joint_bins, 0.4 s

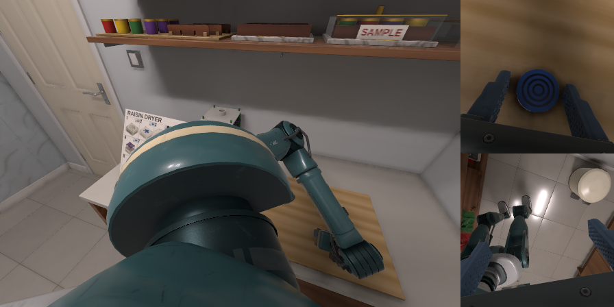R joints 10 131 22 115 -38 97 -146, 284 -304 478, 0 0 -100, 0 -100 0, 110. L joints 69 43 -111 110 -146 93 140, 420 287 28, 34 54 -77, 85 -53 0, 60. Torso joints 488. Base. Head 77 38. Camera 49 84 589, 18 77 -62, 97 -22 0

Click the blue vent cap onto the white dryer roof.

128 128 128 128 128 128 128 255 128 128 128 128 128 128 128 47 128 128 128 128 128 128
